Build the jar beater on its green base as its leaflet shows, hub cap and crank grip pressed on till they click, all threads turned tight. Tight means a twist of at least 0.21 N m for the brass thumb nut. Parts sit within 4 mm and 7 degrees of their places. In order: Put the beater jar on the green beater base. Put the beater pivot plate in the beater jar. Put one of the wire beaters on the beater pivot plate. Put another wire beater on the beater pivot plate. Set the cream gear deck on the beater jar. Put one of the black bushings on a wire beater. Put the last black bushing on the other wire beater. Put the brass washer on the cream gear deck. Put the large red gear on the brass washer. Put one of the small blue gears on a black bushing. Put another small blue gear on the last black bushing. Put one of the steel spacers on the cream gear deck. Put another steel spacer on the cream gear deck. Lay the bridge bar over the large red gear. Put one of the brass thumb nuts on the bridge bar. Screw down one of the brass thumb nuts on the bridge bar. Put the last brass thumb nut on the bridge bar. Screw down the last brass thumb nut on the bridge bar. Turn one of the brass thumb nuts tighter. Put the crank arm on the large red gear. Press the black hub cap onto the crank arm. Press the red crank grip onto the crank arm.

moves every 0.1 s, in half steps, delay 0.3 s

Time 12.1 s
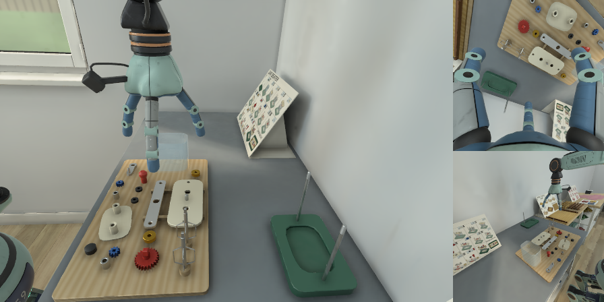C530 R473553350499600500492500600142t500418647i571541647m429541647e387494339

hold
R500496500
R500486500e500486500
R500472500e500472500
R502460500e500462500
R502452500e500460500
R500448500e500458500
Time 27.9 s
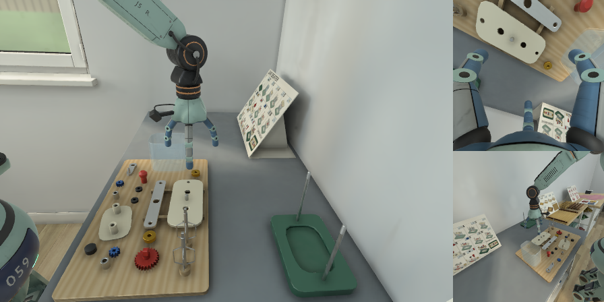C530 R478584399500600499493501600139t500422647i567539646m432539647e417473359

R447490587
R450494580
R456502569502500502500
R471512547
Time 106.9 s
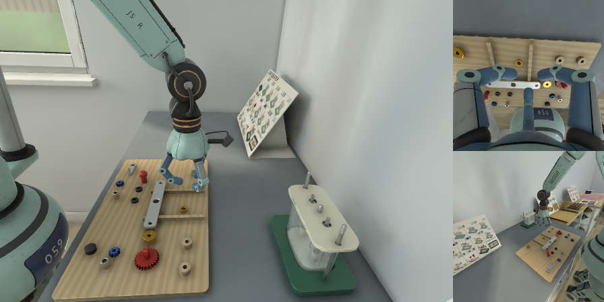C530 R480594370500600500460500408035t500473633i521512633m479512632e424466354

R422528524t500505498i503502501m497502501
R422532524502498500500
R424532524
R426532523500498502500
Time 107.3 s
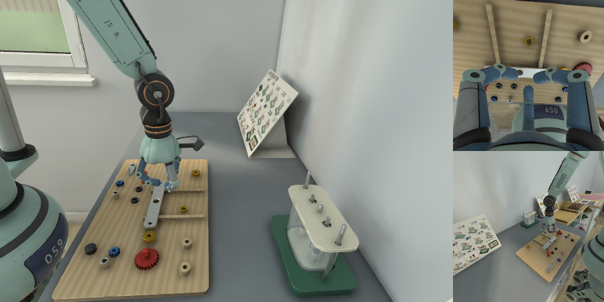C530 R462600376500600500462500408026t500475633i516509630m484509631e419464357

R435532520
R446532516502498500500
R466530510
R481530504
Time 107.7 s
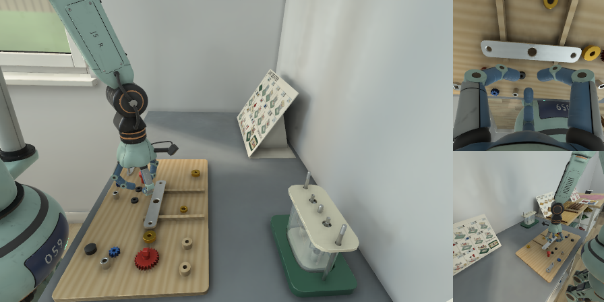C530 R446607381500600499463499407032t500476633i521512632m479512632e417464361

R493518503
R498506502
hold
hold
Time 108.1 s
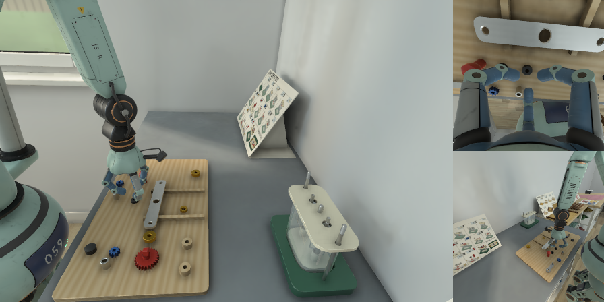C530 R439614383500600500464500407032t500476633i521512632m479512632e420467367

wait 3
R500502500
R500506500
R500510500
R500510500
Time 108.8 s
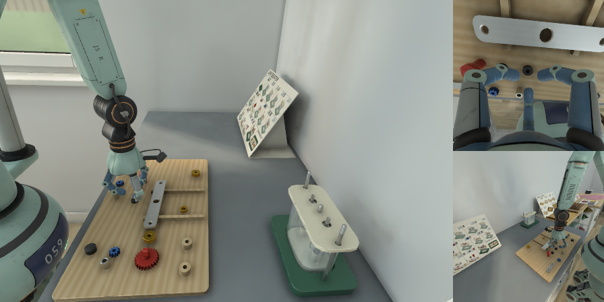C530 R439614383500600500464500407032t500476633i521512632m479512632e421467367

R500508500
R500508500
R500510500
R500510502
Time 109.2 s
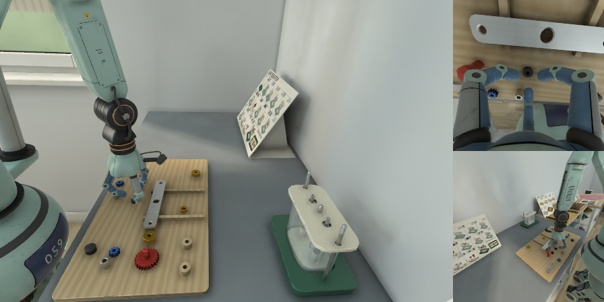C530 R439616383500600500464500407032t500476633i521512632m479512632e423468368

R500508502
R500508500
R500510500
R500510500
